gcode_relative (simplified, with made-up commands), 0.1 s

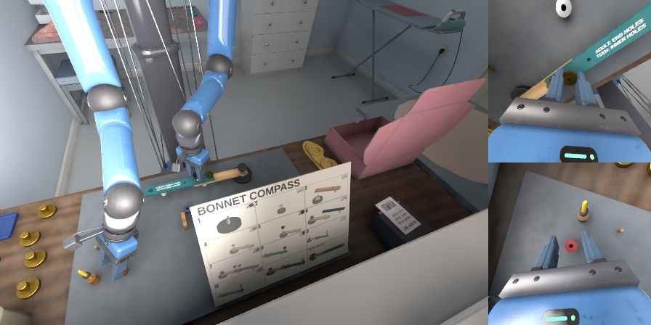R 544 -384 71, 15 -47 -87, -95 -31 0, 45. L 379 -73 82, 0 -1 -100, -87 -49 0, 26. Base. Camera 855 -206 689, -54 38 -75, 53 85 4

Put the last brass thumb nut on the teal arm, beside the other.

T2 G91 G1 X-0.2 Y-0.7 Z-1.2 A0.0 B0.0 C0.0 S16.3
